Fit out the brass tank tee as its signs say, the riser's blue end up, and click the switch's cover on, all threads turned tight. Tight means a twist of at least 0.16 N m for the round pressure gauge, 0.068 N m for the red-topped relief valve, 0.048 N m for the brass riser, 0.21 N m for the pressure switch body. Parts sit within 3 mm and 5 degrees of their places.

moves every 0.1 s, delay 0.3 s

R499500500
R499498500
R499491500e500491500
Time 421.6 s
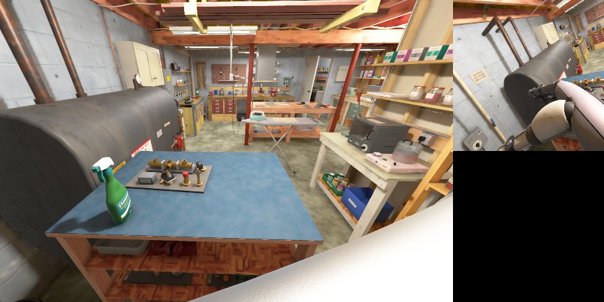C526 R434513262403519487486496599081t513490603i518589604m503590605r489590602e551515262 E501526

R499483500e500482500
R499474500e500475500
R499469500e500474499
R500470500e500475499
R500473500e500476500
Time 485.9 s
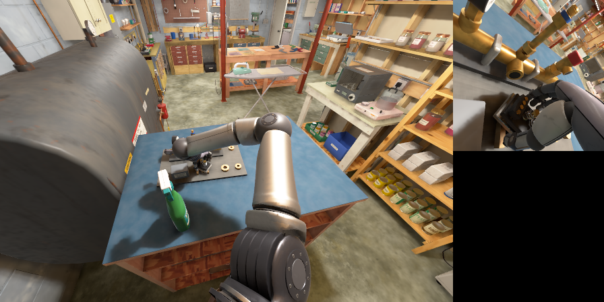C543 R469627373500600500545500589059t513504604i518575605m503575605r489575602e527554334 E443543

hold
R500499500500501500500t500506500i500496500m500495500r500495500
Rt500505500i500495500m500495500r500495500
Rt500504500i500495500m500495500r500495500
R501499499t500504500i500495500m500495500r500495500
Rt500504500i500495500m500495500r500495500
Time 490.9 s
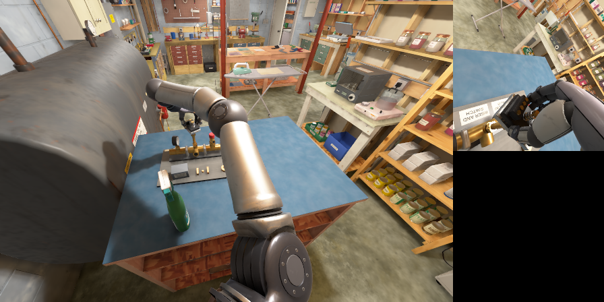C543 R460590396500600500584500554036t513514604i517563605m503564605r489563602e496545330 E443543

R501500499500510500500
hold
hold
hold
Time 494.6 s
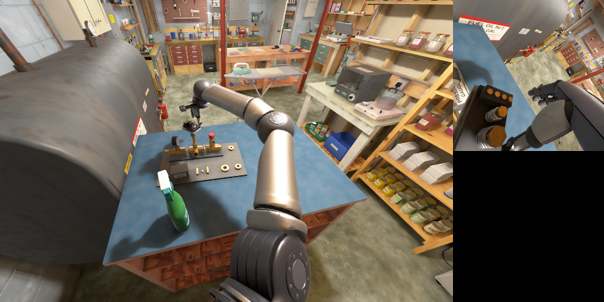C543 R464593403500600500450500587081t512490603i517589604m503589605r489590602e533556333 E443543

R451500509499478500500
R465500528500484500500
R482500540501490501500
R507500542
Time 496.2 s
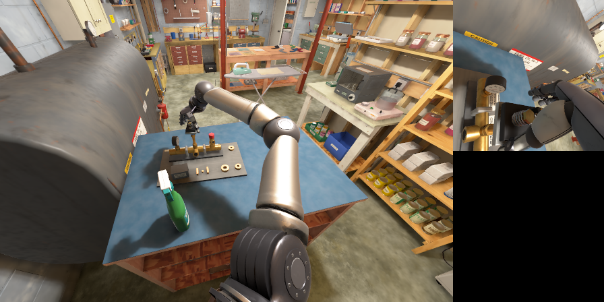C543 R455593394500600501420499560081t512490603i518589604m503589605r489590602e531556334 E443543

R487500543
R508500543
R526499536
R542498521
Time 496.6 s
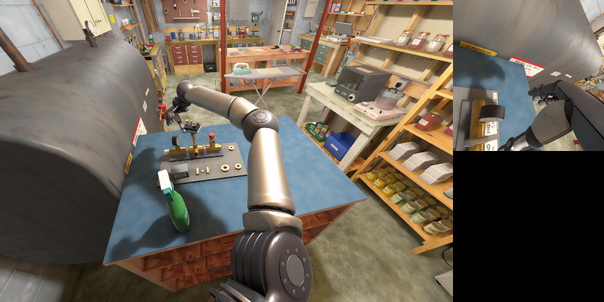C543 R442593400500600500420500559081t512489603i517589604m503589605r489590602e512553335 E443543

R549498503
R545499481e567500501
R533500464e569507497
R511500454
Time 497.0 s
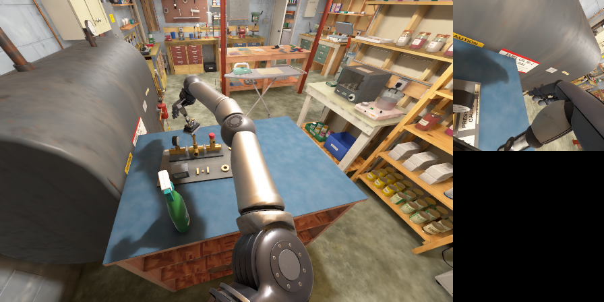C543 R451593412500600500419500559081t513490603i517589604m503589605r489590602e512555336 E443543

R492499452
R472499462
R460500476t502499500
R455500497
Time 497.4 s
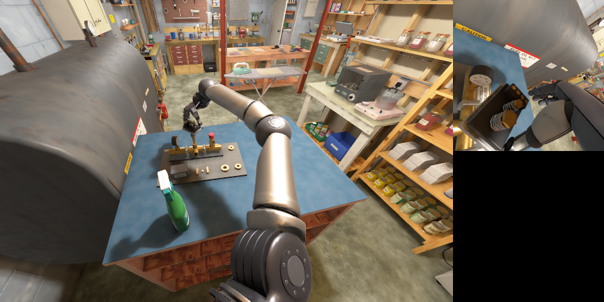C543 R460593400500600501420499560081t511490603i517589604m503589605r489590602e532558334 E443543

R458500516
R471500533
R487500543t501502501
R509500543
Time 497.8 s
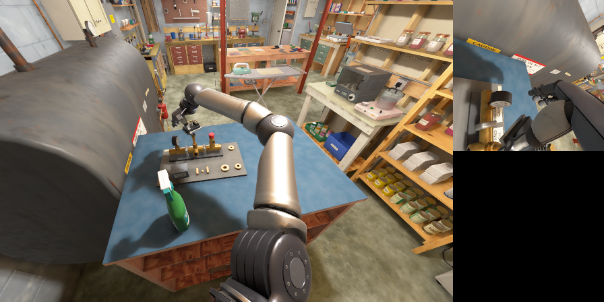C543 R446593394500600500420500559081t513488603i518589604m503589605r489590602e522553335 E443543

R527499536t499503501
R543499520
R549498502t498500500
R545499481t498499499e567502501
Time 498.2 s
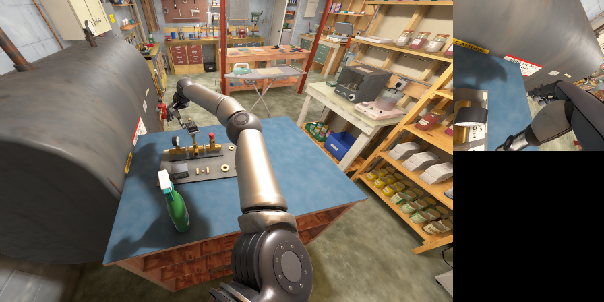C543 R443594408500600500419500559081t515490603i517589604m503589605r489590602e506555335 E443543

R532499464500500500500t498498499
R510499454
R492499453t499497499
R481500464t500497499
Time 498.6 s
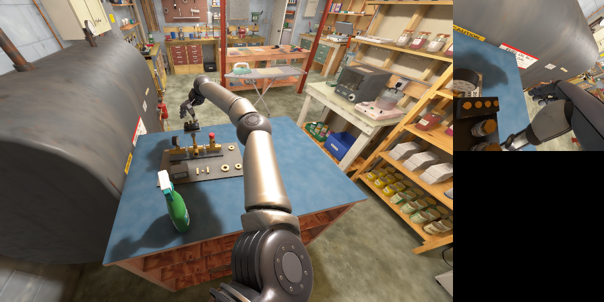C543 R459594408500600500420500559081t513492604i517589604m503589605r489590602e525556335 E443543

R478500478t501498499
R486500490t502499500
R495500494
Rt502501501
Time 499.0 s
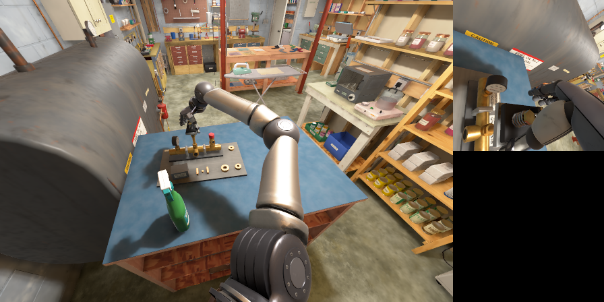C543 R456594394500600500420500560081t511489603i517589604m503589605r489590602e533558334 E443543

hold
hold
Rt500501500
hold
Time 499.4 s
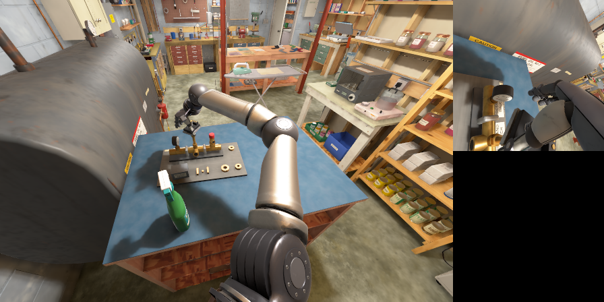C543 R454594392500600500420500559081t513488603i517589604m503589605r489590602e532557334 E443543

R499499499
R491499500
R481499502
R470499510
R465499519
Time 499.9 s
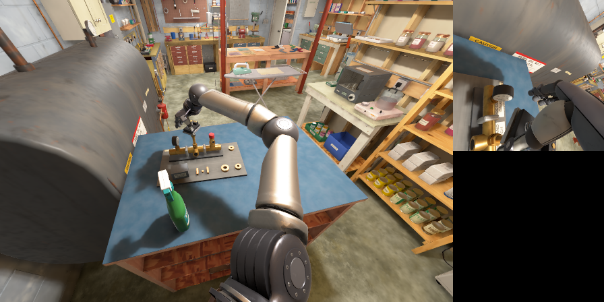C543 R453594392500600500420500559081t513489603i517589604m503589605r489590602e532557334 E443543

R473499533t498502501
R488500542t497502501
R509500542
R528500535t498502500
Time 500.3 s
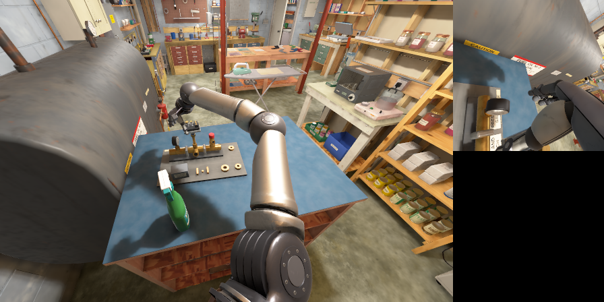C543 R443594397500600500420500559081t514488603i518589604m503589605r489590602e516553336 E443543

R543499520
R549498502
R544498481e567502500
R532499464t499498499
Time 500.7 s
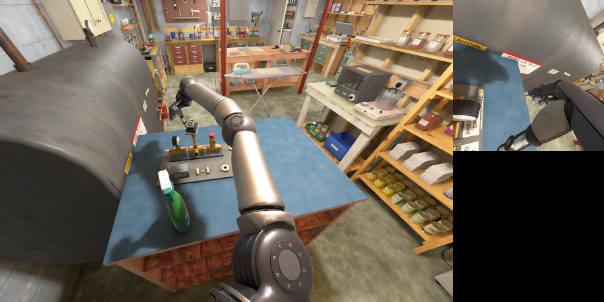C543 R447594411500600499419500559081t513491604i517589604m503589605r489590602e507556336 E443543

R511500454
R491500452t501498499
R471500461t502499499
R459500476t502500500
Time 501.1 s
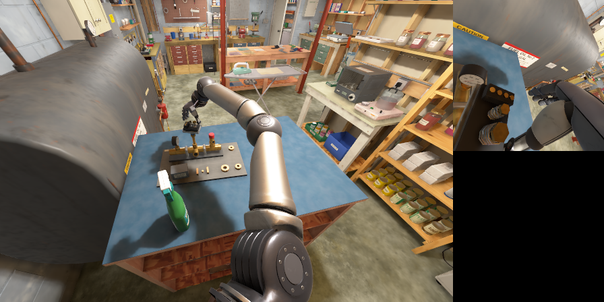C543 R460594404500600500420500560081t511492603i517589604m503589605r489590602e530558334 E443543

R455499498t502503501
R459500517t502504502
R472500534t502505502
R488500543t501503501
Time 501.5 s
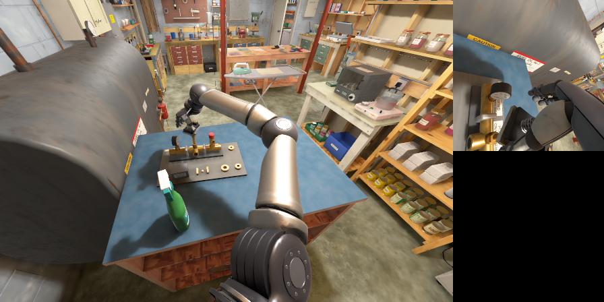C543 R450594393500600500420500559081t512490602i518589604m503589605r489590602e527555335 E443543

R509499543t500502500
R528499536
R543499520t499499499
R549499502t498499499
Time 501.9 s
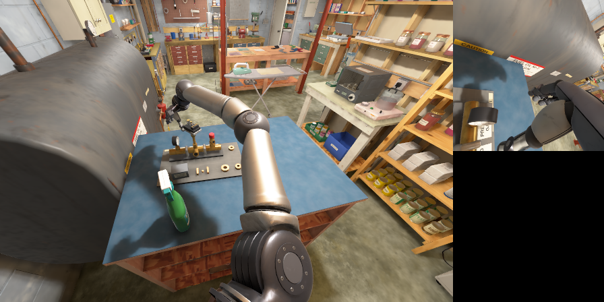C543 R441594405500600499419501559081t515494604i517589604m503589605r489590602e507555335 E443543

R544499480t498500500e569503500
R532499464
R510498454
R492499453
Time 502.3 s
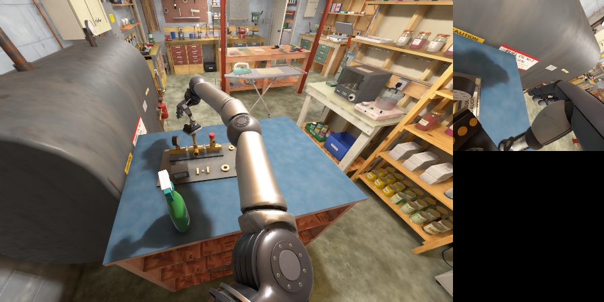C543 R456594411500600500420500559081t514495603i517589604m503589605r489590602e519556336 E443543

R480500464t501499500
R479500479t502500500
R491500491t501498500
R506500498t501497500
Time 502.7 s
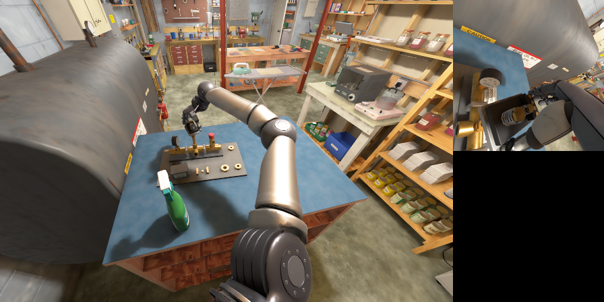C543 R458594396500600500420500560081t512495604i517589604m503589605r489590602e533559334 E443543

R516499501t501496500
R518499503t500497500
R512499502
hold
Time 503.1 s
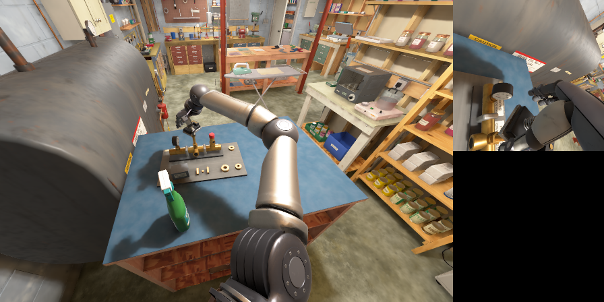C543 R456595393500600500420500560081t513492603i517589604m503589605r489590602e535559334 E443543

R502499499
hold
hold
R501499499500501500500t500504501i500493501m500496500r500496500
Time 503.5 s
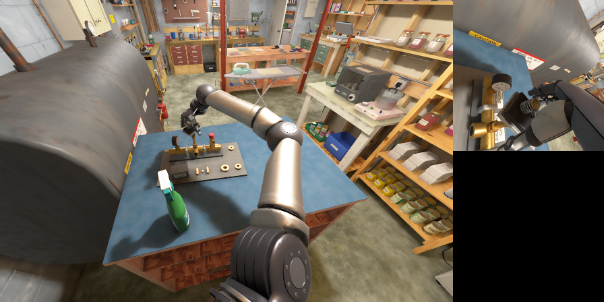C543 R460595394500600500420500559081t513490603i517589604m503589605r489590602e536560333 E443543

R502500499500502500500r500495500
Rt500504501i500493501m500496500r500495500
Rt500507500i500495500m500496500r500495500
Ri500496500m500496500r500495500
Ri500496500m500495500r500495500
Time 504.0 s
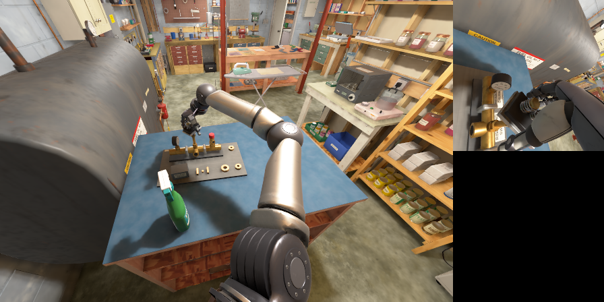C543 R460595394500600500421500561077t513493604i517582605m503585605r489585602e536560333 E443543

Rt499505500i500496500m500495500r500495500
Rt499506500i500496500m500495500r500495500
Rt500506500i500496500m500495500r500495500
Rt500505500i500496500m500495500r500495500
